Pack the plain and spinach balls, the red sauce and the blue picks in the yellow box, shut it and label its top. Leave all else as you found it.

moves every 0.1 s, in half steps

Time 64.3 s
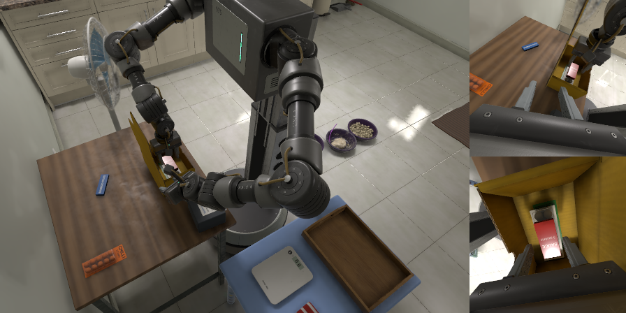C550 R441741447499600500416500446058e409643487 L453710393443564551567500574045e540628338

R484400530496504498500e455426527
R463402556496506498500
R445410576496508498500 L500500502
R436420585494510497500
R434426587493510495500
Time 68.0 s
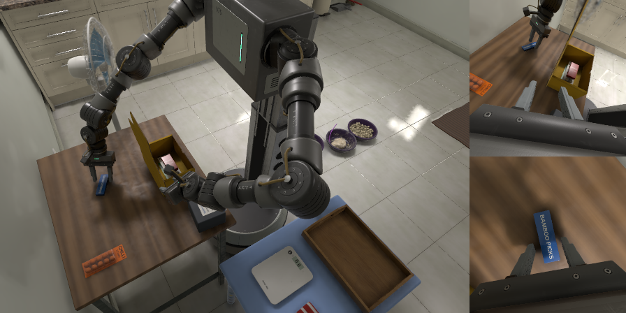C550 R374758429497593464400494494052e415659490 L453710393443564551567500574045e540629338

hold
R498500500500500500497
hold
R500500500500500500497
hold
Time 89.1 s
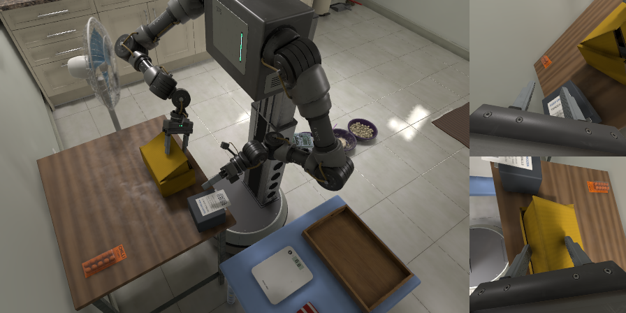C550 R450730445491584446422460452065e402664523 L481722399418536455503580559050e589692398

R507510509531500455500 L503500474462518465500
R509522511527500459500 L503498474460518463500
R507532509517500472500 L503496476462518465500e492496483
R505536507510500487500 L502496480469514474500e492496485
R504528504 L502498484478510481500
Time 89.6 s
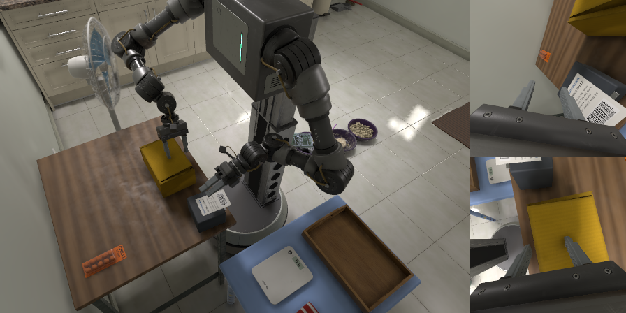C550 R451735447515591461416492447065e401662521 L482721393423544454533590529050e588690394

R502518502500500500500 L503500490487504488500
hold
R500504500
hold
hold
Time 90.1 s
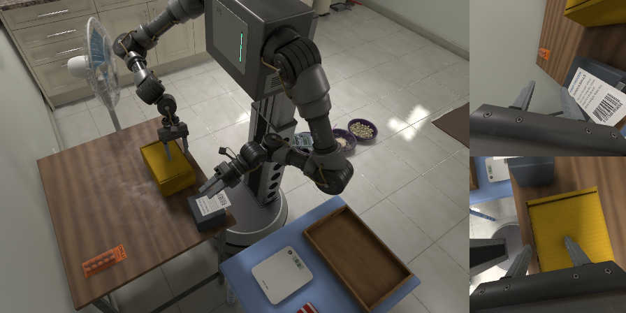C550 R452737447515591461416491447065e402663522 L482721392424545453538589523050e587690394

R498488500 L507504505500502500503
R498472502500500500460 L521508512
R491444507500502500460 L542516523500504500500
R482428518502500500460 L561524533502506500500
R451438543506500499460e458436530 L578532543500510500500
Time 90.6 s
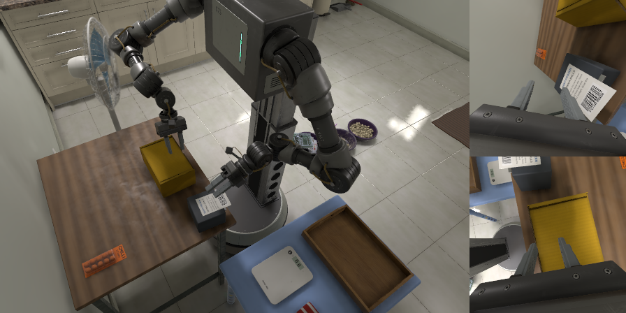C550 R450728448515591461415491448035e399658522 L489724396423545455539589523053e594687394

R426464568508500497465e458442570 L587536550500510500500
R408482584510502497500 L583534548500508500500
R406486586508500497500 L572528542500508500500
R411488578508500497500 L551520530
R424490568508500497500 L532514518500504500500
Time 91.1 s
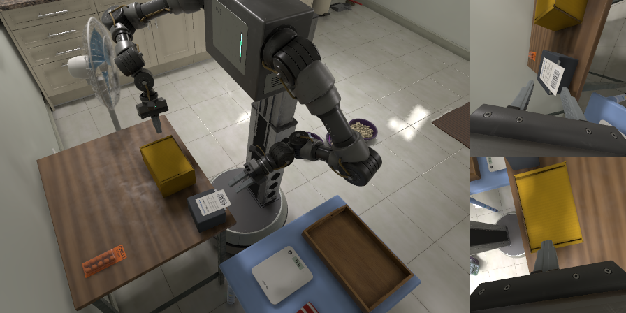C550 R429721467517593468415497447000e391646543 L508731406420545461540589520053e605679395

R444492548 L515508506
R464494530504500498500 L506504501
R482498514
R493500505502500500500
hold
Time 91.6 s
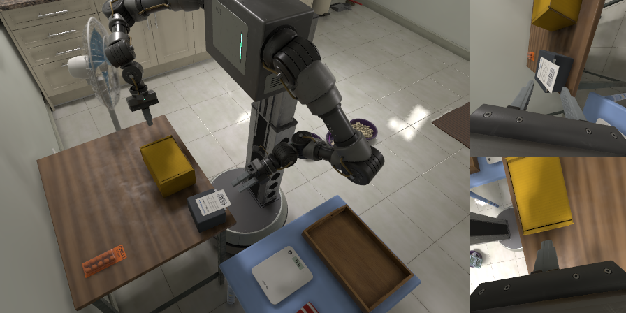C550 R421720475518594471415500447000e390642551 L510732407419545461540589520053e606678396

R502500500
hold
L496502500
L491506495
L477512489
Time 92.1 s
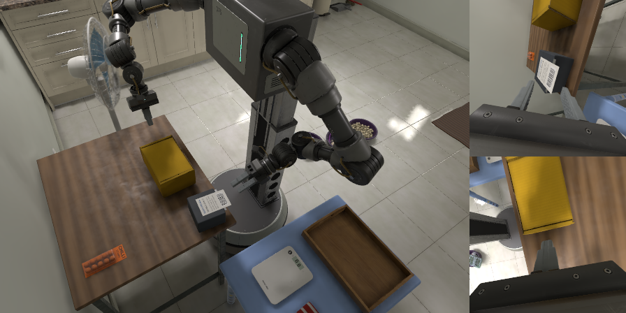C550 R421720475518594471415500447000e390642551 L509733407419545461540589520053e606679396

L464520482500498498500e469520488
L456524477e463524488
L458524479
L466520484
L475514489
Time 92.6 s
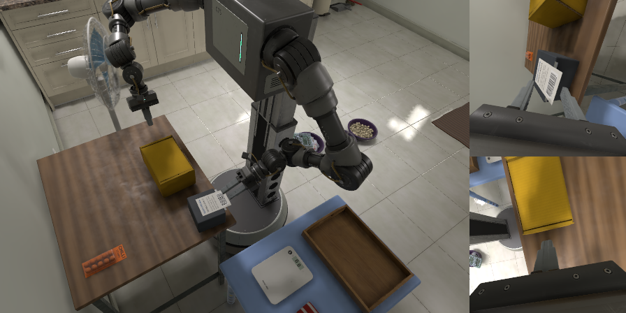C550 R421720475518594471415500447000e390642551 L500738402420546461541589520053e599684394

L485508492
hold
hold
hold
L500498500500500500460
L500498500500500500460
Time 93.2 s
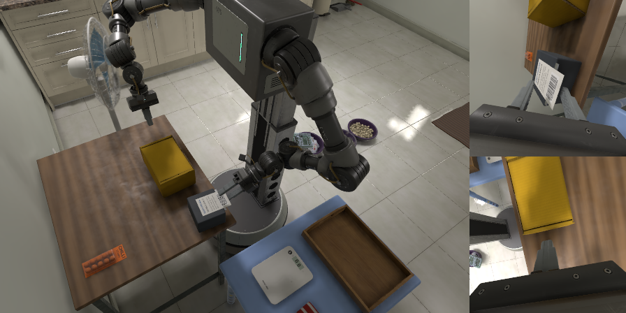C550 R421720475518594471415500447000e390642551 L498739401420546461541589520053e597684393

L500500500500500500460
hold
L500500500500500500462
hold
hold
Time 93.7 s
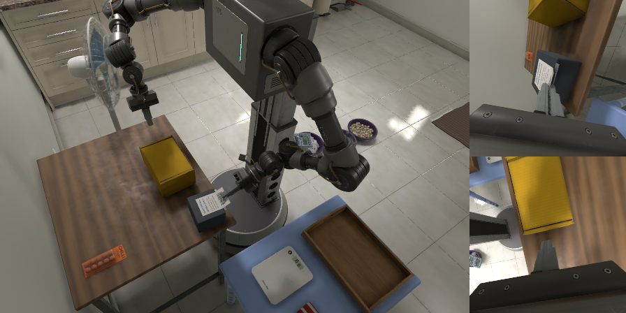C550 R421720475518594471415500447000e390642551 L498739401420546461541589520000e597684393

hold
hold
hold
L506488503
L509472505
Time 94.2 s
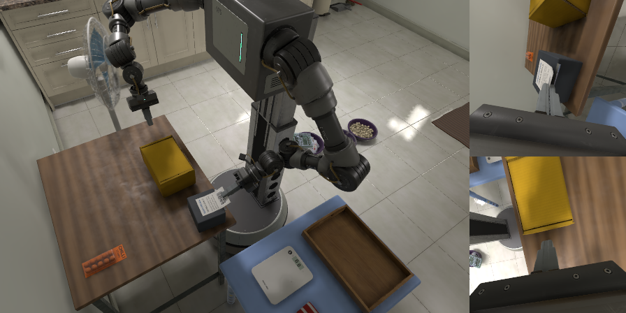C550 R421720475518594471415500447000e390642551 L498738401420546461541589520000e597684393

L519456508
L523444511
L523436513500502502500
L514434518500506502500
L485438526502520502500
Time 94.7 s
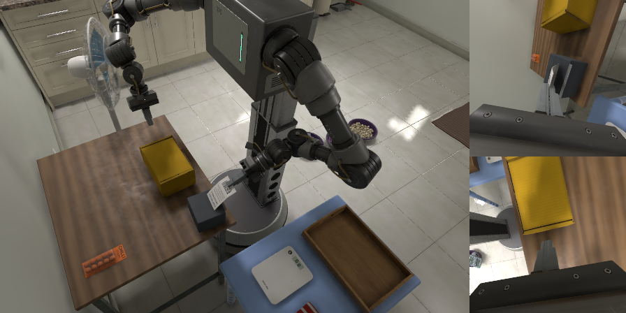C550 R421720475518594471415500447000e390642551 L503723405419546463541589519000e604679393

L453448539502536504500
L422468546501552506500
L408488550501560506500
L402498549501562506500e415480400
L404502549501564506500
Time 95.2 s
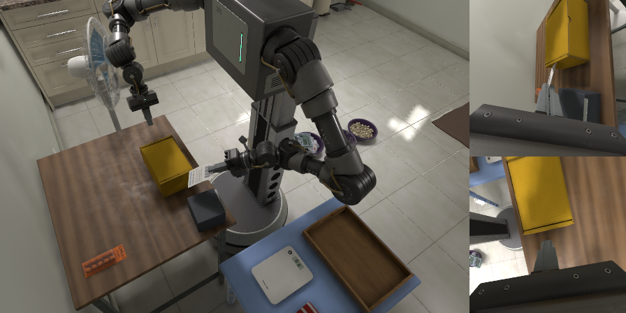C550 R421720474518594471415500447000e390642551 L483717417409541502541591501000e593675375

L406502550501564506500
L410502548502564504500
L412502548502564504500
L412502546502566504500
L412502546502564504500
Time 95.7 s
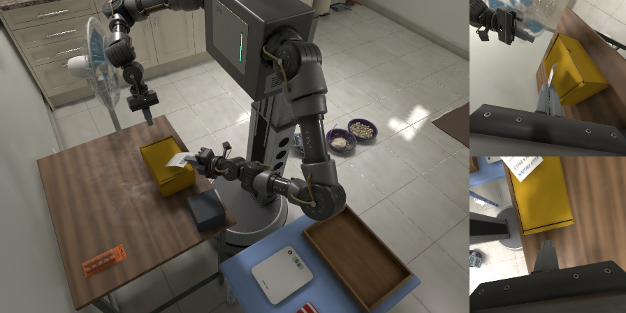C550 R421720475518594471415500447000e390642551 L461718429421536549532593482000e567672360

L412500544502564502500
L417502543502560502500
L425500538502554502500
L445500528500540502500
L464498518500524502500
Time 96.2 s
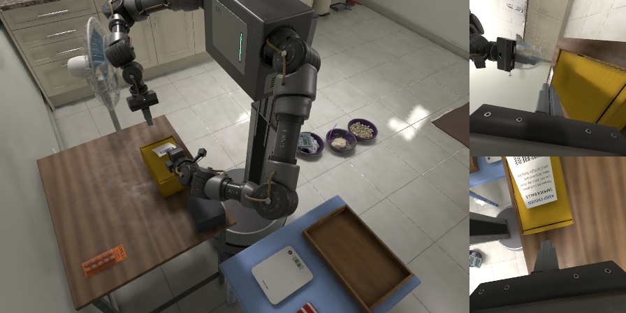C550 R421720475518594471415500447000e390642551 L444718438448534578519594472000e536672358

L485500508500512500500
hold
hold
hold
hold
